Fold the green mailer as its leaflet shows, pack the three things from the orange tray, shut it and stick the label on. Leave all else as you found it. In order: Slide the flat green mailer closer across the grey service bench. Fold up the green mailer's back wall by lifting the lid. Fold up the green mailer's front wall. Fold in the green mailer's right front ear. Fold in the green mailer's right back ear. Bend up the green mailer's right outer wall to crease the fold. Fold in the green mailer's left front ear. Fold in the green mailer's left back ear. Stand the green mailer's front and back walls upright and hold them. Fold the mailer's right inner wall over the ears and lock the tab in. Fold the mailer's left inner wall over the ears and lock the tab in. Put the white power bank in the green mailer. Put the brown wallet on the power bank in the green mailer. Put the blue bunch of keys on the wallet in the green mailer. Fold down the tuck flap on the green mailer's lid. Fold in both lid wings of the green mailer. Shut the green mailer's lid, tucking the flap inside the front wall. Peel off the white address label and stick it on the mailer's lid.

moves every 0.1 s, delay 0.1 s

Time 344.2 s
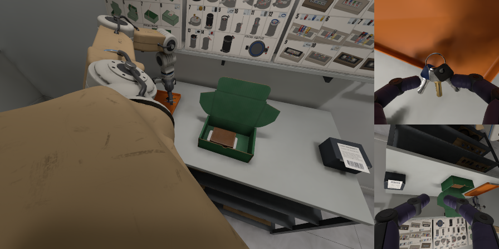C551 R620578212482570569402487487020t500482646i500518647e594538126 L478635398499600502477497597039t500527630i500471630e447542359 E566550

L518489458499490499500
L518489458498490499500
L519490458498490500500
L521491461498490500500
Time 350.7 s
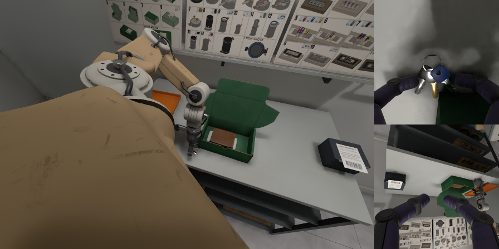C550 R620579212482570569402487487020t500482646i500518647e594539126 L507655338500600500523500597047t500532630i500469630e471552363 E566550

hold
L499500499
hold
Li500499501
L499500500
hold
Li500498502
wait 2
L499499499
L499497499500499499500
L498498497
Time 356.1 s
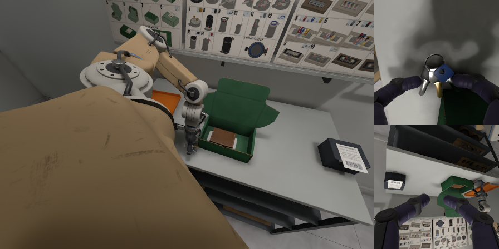C551 R620579212482570569402487487020t500482646i500518647e594539126 L506653338501600500522500597040t500529630i500472631e469551363 E566550

hold
L494494505
L490489510500499500500
L489486512500498500500
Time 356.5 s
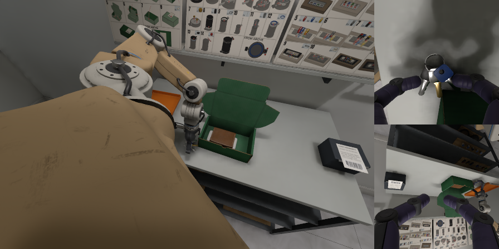C550 R620579212482570569402487487020t500482646i500518647e594539126 L505652338500600500523500597040t500529630i500472631e467551363 E566550

L490485512500498501500
L493482513501497501500
L497478513501496500500
L501474512500495500500
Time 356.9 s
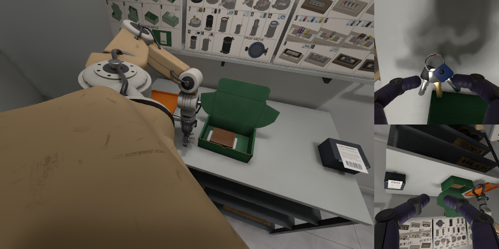C551 R620579212482570569402487487020t500482646i500518647e594539126 L501646344500600500519500598040t500529630i500472631e460547362 E566550

L503474511500494500500
L508476510500493500500
L512479508500492500500
L518483506500490501500
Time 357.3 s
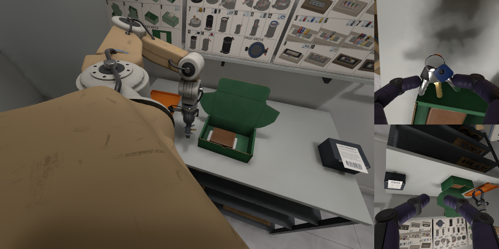C551 R620579212482570569402487487020t500482646i500518647e594539126 L503635349501600500510500600040t500529630i500472631e456544362 E566550

L522488503500489501500
L528493500500488500500
L531496498501488500500
L532498497501487500500e538496502
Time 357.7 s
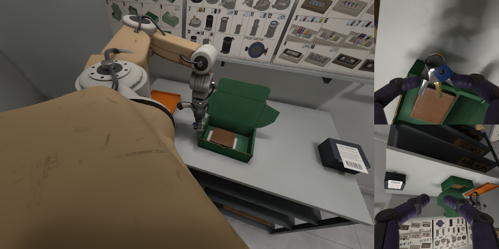C551 R620579212482570569402487487020t500482646i500518647e594539126 L514631350500600500493500600040t500529630i500472631e464543363 E566550

L530498497500487500500e536492501
L530499496500487500500e535491498
L530500496501487499500e534494497
L530500495501487499500
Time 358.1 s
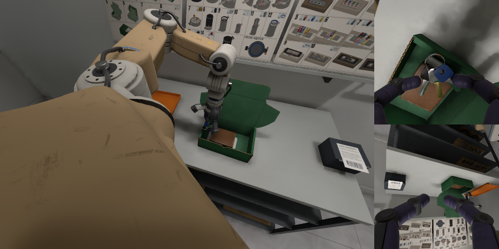C551 R620579212482570569402487487020t500482646i500518647e594539126 L527631349499600500475500597040t500529630i500472631e479541363 E566550

L528502495500488499500
L525505494500489499500
L520508495500490500500
L515512497501493500500
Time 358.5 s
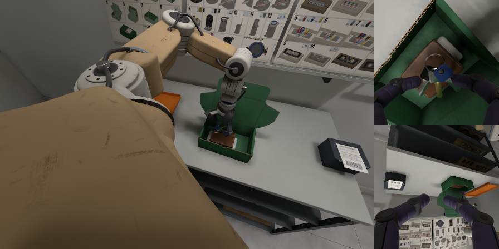C551 R620579212482570569402487487020t500482646i500518647e594539126 L538633347500600500458500591040t500529630i500472631e491541361 E566550

L511515498501495499500
L506518498500497499500
L503519499500498499500
L501517500
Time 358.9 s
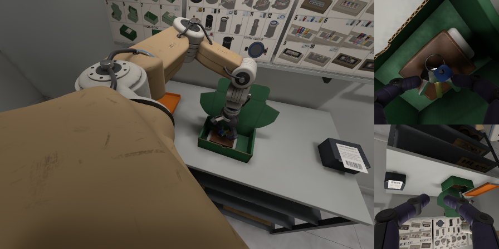C551 R620579212482570569402487487020t500482646i500518647e594539126 L543640347500600500452500588040t500529630i500472631e497545359 E566550

L500513500
L499507499500500500500
hold
L499499500
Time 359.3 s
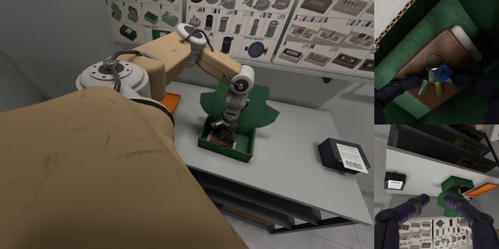C551 R620579212482570569402487487020t500482646i500518647e594539126 L543645347500600500452499588040t500529630i500472631e499548359 E566550

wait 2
L499500500
L499502499t500498499i500505499
L499502499t500499500i500502500
Lt500501500i500499500
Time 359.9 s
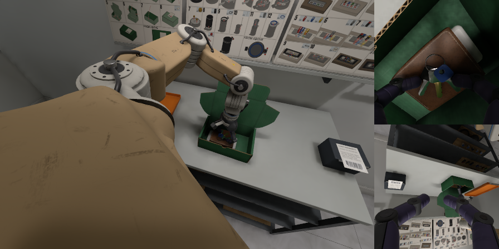C551 R620579212482570569402487487020t500482646i500518647e594539126 L543646347500600500452500587040t500529630i500472631e499548358 E566550

Lt500503500i500496500
Lt500506503i500494503
Lt500507505i500492506
Li500494505
Li500494505
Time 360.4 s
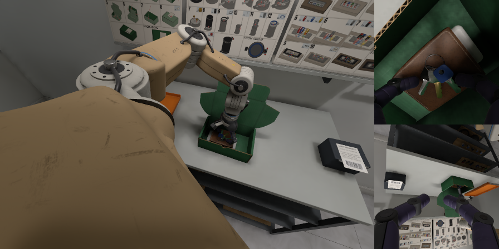C551 R620579212482570569402487487020t500482646i500518647e594539126 L543646347500600500452499588047t500533631i500469631e499549358 E566550

Li500494504
Lt500501500i500493503
Li500493503
Li500493503
Li500493504
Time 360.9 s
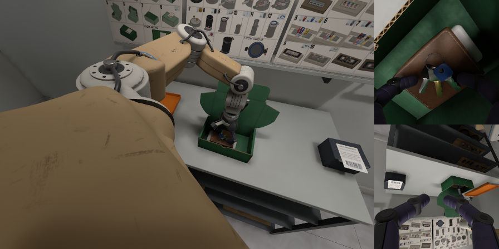C550 R620579212482570569402487487020t500482646i500518647e594539126 L543646347500600500452500588052t500536634i500467634e499548359 E566550

Lt500500499i500492503
hold
Lt500500501i500492503
Li500491503
L498500499
L498490499
L498477499i500492503
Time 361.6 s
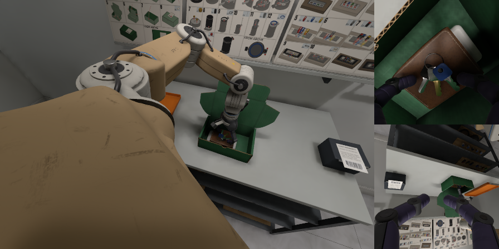C550 R620579212482570569402487487020t500482646i500518647e594539126 L543645347500600500452500588055t500536634i500464635e498548359 E566550

L499463498i500501500
Re502500502 L499456495500501500500i500505498e498473502
L498457494500506499500i500506498e497467501
L499461493500513497500i500504498e496470499
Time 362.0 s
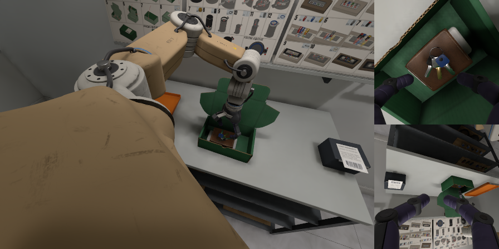C551 R620579212482570569402487487020t500482646i500518647e594539126 L543630345501600501453500588058t500536635i500461636e496541360 E566550

L500467493500519496500
L500471493499523495500e489481501
L501473492499525494500i500501500e489481500
L502473492499526494500
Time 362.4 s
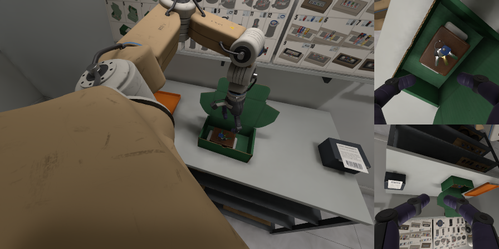C551 R620579212482570569402487487020t500482646i500518647e594539126 L543619343507600500475502597055t500536635i500464635e492530361 E566550

L501474492499525494500
L501473492499525494500
L501473492500525494500
L502474492500524494500
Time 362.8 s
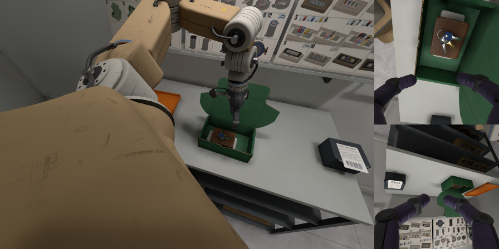C551 R620579212482570569402487487020t500482646i500518647e594539126 L545606339516599494517503598055t500536635i500465635e485525361 E566550

L502473493499524494500
L501475493499523495500
L500483495500515497500
L500494498500506499500
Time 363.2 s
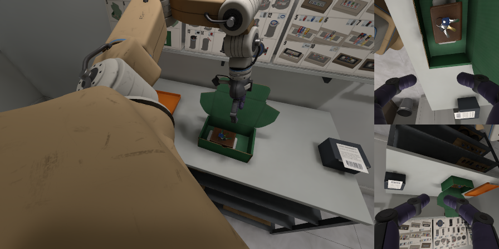C551 R620579212482570569402487487020t500482646i500518647e594539126 L546596336521597488549500587055t500536635i500465635e481523361 E566550

hold
hold
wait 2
L498499499
hold
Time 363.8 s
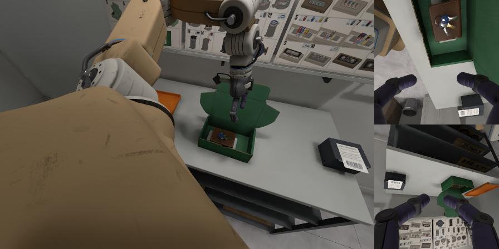C551 R620579212482570569402487487020t500482646i500518647e594539126 L546596336521597487551500586055t500536635i500465635e481522361 E566550

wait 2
B500500503
B502500510
B504501522
L499499500 B505501534
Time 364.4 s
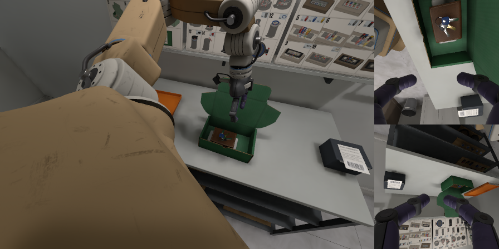C550 R620579212482570569402487487020t500482646i500518647e594539126 L546595336521597487551500586055t500536635i500465635e481522361 E566550

B507501545
B508502555
B510503564
B511503572
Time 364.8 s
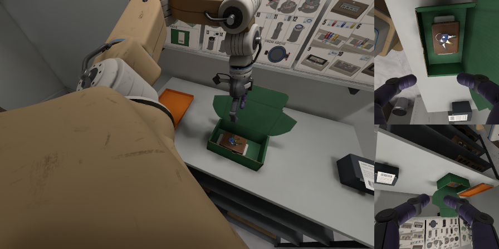C550 R620579212482570569402487487020t500482646i500518647e594539126 L546596336521597487551500586055t500536635i500465635e480522361 E566550

B511502575
B512503579
B512503581
B512503582
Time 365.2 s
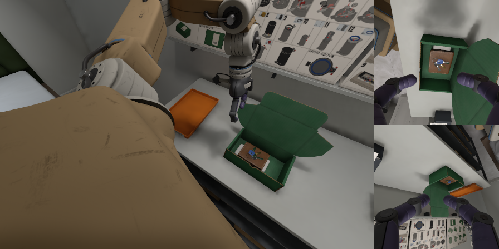C551 R620579212482570569402487487020t500482646i500518647e597539129 L546596336521597487551500586055t500536635i500465635e477522361 E566550

B512503579
B512503573
B511502568
B509502560
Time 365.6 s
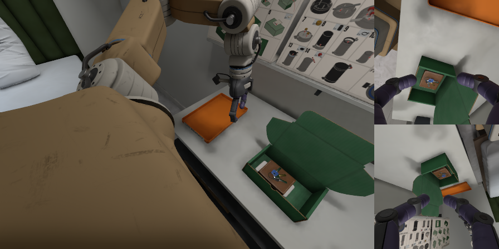C551 R620579212482570569402487487020t500482646i500518647e594539126 L546596336521597487551500586055t500536635i500465635e480522361 E566550

B507502552
B506502541
B505501531
B503500518
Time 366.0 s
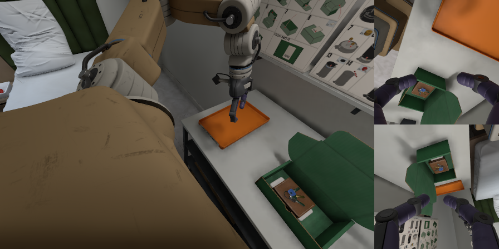C551 R620579212482570569402487487020t500482646i500518647e595539127 L545596336521597487551500586055t500536635i500465635e478522361 E566550

hold
hold
hold
hold
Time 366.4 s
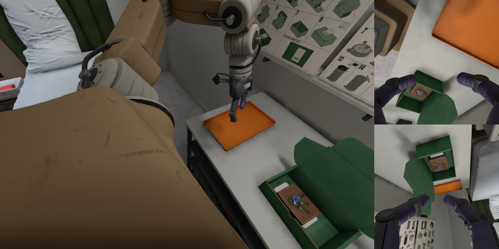C551 R620579212482570569402487487020t500482646i500518647e594539126 L546596336521597487551500586055t500536635i500465635e480522361 E566550

hold
R499500500 L499500500
R499505499e502510504 L499505499e504516502
R499513499e503522505 L499513499e506533504
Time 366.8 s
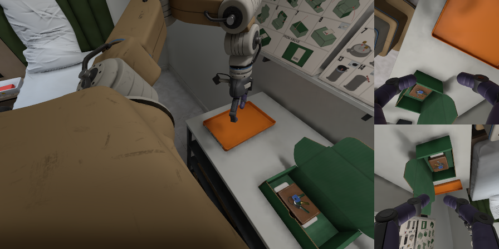C551 R620579212482570569402487487020t500482646i500518647e594539126 L546596336521597487551500586055t500536635i500465635e480522361 E566550

R498522500e504529505 L499522500e506542504
R499524500e503529504 L499524500e505537503
R499521500e503526504 L499521499e504527501
R498519500e503525504 L499519499e503522500
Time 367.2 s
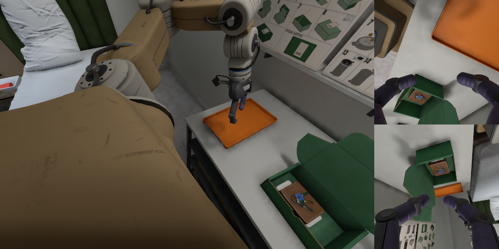C551 R619581212482570569402487487020t500482646i500518647e594544127 L545597336521597487551501586055t500536635i500465635e481531363 E566550

R498519499e503526504 L499519499e502521500
R499517499e503526505 L499517500e502521500
R499513500e504523506 L499512500e502518500
R498505500e503514505
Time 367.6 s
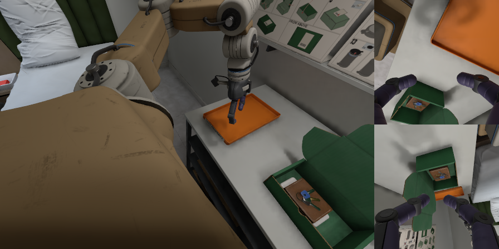C551 R619580211482570569402487487020t500482646i500518647e594546127 L545597336521597487551500586055t500536635i500465635e481532362 E566550

Re502504503
hold
hold
hold
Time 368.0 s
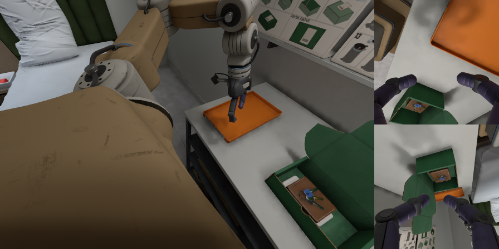C551 R618578211482570569402487487020t500482646i500518647e594545128 L544595335521597487551500586055t500536635i500465635e481530362 E566550

E497500
E482501
E455503
E421505
E389507
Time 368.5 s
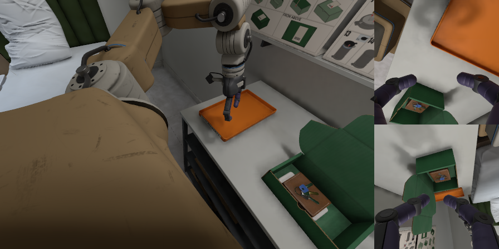C551 R619579219478570568403487481020t500482646i500518647e601545134 L537595338522597489545500589055t500536635i500465635e472530361 E562550

L499499499 E365508
E353509
E352509
E364508
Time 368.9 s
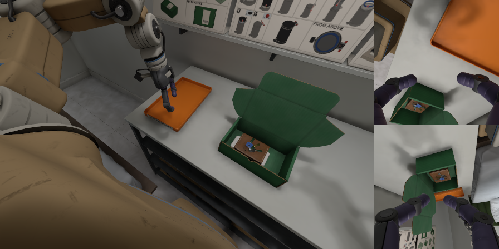C552 R612578269452570552419487442020t500482646i500518647e630544184 L488594343524597499504500600055t500536635i500465635e419529337 E538552

E389506
E422504
hold
hold
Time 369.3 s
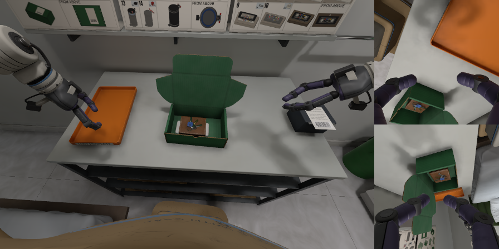C554 R573577321431570519462487408020t500482646i500518647e633544259 L428594319521597512451500587055t500536635i500465635e373528277 E506554

hold
hold
hold
hold
hold
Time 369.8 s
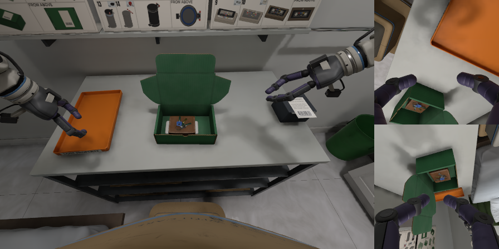C555 R563577328430570512472487405020t500482646i500518647e629543272 L419594311520597514442500581055t500536635i500465635e369528264 E500554

Lt500501501i500499501
Lt500509507i500491507
Lt500519511i500477511
Lt500529510i500468510
Lt500525505i500472504
Lt500516501
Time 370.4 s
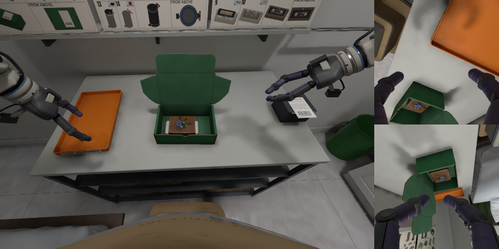C555 R563577328430570512472487405020t500482646i500518647e629543272 L419594311520597514442500581107t500561647i500437647e369528264 E500554

Lt500509499
Li500498500
hold
Lt500501500
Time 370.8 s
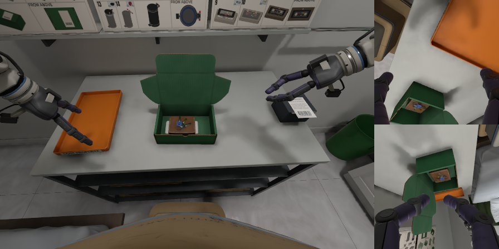C555 R563577328430570512472487405020t500482646i500518647e629543272 L419594311520597514442500581126t500574646i500426646e369528264 E500554

R492493503500499501500 L503496505501502498500t500498500i500503500
R477482511501498504500e489488515 L510491517504507493500t500497500e503493503
R465473517502497507500e485479519 L515487527505510489500t500496501i500504502e506488504
R461469519502496507500e482476520 L516485531506511488500t500486504i500522505e506489507
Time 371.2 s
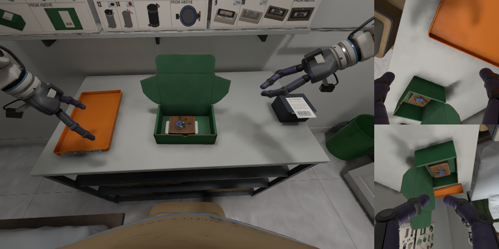C554 R556573332427568511474487404020t500482646i500518647e627542275 L422592316527595515447501585126t500572646i500429646e369528264 E500554

R460470520502496508500e477480523 L517484532507512488500t500496500i500505500e508495510
R460473521502496508500e472485524 L518484531507512488500i500500498
R461479523503496508500t500499500i500501500 L518485530507511488500t500502498i500495497
R459484525503497508500 L518484531507511487500t500499499i500500498
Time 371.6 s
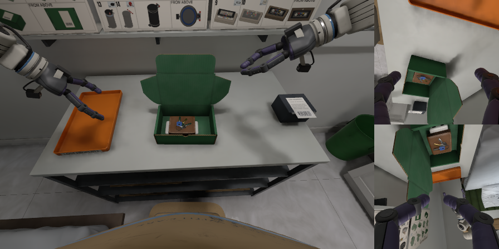C555 R540561340419559507482486403020t500482646i500518647e618533284 L430586330545588516463502593113t500566647i500436648e372524268 E500554

R459490527502497508500 L517485531507511488500t500496499i500503499
R458495529502496508500 L518484531507511488500t500496500i500502500
R457498531503496509500 L519485532507512488500t500489501i500515502
R457501531503497509500 L518485532507512487500t500498500i500504500
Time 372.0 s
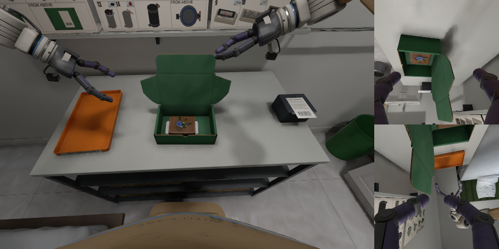C555 R524558350414551503489487402022t500481646i500519647e601530294 L437580341560578515477499597108t500563646i500438646e379525276 E500554

R465501525502498507500 L515487525506509490500t500499500i500502500
R483500512502499503500 L508492512503504495500t500501499i500499499
Lt500488501i500521500
Lt500499500i500499500
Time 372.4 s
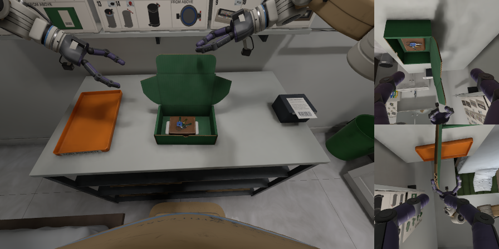C555 R510558360410543500494488401022t500481646i500519647e580527299 L443576351572568511490494599098t500559646i500444647e389524284 E500554

R501499497
hold
Li500495499
R499503497t500502500i500497499 Lt500499500i500501500
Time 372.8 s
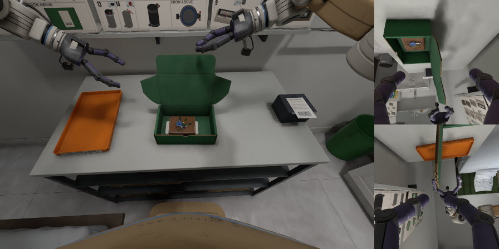C555 R510558361410543501494489401022t500481646i500519647e580527300 L443575352572568512490494599097t500557646i500444647e389524284 E500554

R495512496t500506498i500491497 Lt500493500i500510500
R492518496501500500500t500501500i500497500 Lt500495500i500504500
R492519497t500505498i500492497 Lt500498500i500499500
R494514497502500500500t500499501i500502501 Lt500497500i500503500
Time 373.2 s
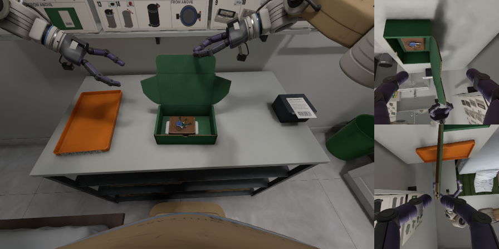C555 R508564361410543501494490401013t500484645i500514645e580530300 L443575352572568512489494599086t500553646i500449647e389524284 E500554

R497507497t500504499i500494498 Lt500500499i500502499
R500501497503499500500t500507497i500489496 Lt500497499
R501498497503499500500t500512495i500482492 Lt500497500i500504500
R501498497504499500500t500508497i500488495 Lt500496500i500505500
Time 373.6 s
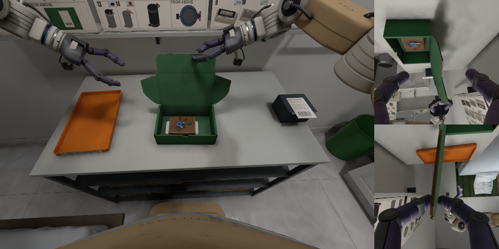C555 R506567361410543501495493400001t500490643i500507643e580533300 L443575352572568512489494599083t500551646i500451646e389524284 E500554

R501498496506498500500t500509497i500488494 Lt500497500i500505500
R501499493513496500500 Lt500497500i500505500
R501499488523493500500t500509496i500487494 Li500505500
R502499484530492499500t500509496i500486494 Lt500491500i500505500
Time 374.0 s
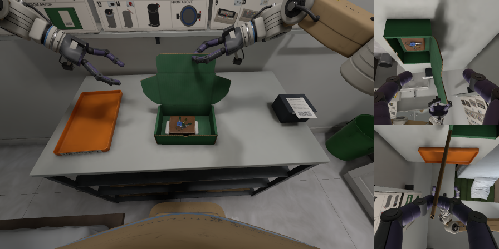C555 R506567360410543503498503400000t500491643i500506643e583534300 L443575352572568512489494599075t500547646i500456647e389524284 E500554

R502500482533492498500 Lt500502500i500505500
R501503481534494498500t500510496 Li500505500
R501506478535495499500 Li500505500
R501510476534496499500 Lt500503500i500505500
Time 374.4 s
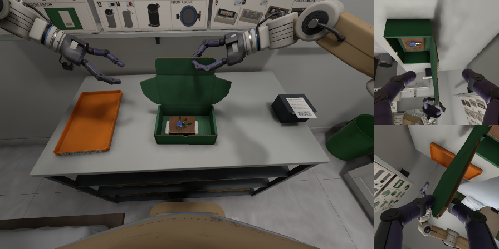C555 R506567353410540515510553416000t500490644i500505643e599542296 L443575352572568512489494599068t500547646i500462647e389524284 E500554

R500514475535497498500 Li500505500
R500519475535498498500 Li500505500
R500523477534498498500 Li500505500
R500526482533499498500t500514494i500490495 Li500505500
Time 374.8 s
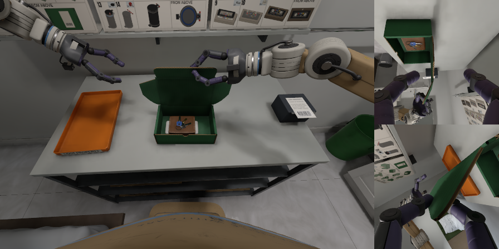C554 R506571344409530530513587453000t500488645i500503643e612551288 L442575352572568512489494599064t500549646i500467647e389524285 E500554

R500526487534499498500t500515493 Li500505500
R500527490535499497500 Lt500494500i500505499
R500524494535499496500 Lt500495500i500504500
R500523498535499496500 Lt500487500i500505500
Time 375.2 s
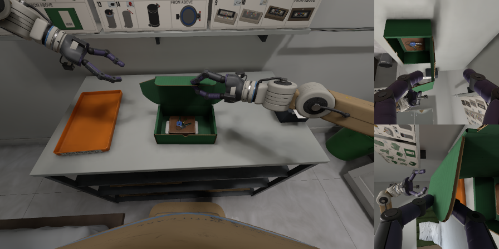C555 R506580339409515539516599500000t500490644i500504643e617562281 L443575352572568512489494599056t500546646i500473646e389524285 E500554

R500522501535499495500 Lt500488500
R500520504532500495500 Lt500488500i500504500
R500517505528500495500i500488494 Lt500488500
R500510503516500497500 Lt500488500i500502500
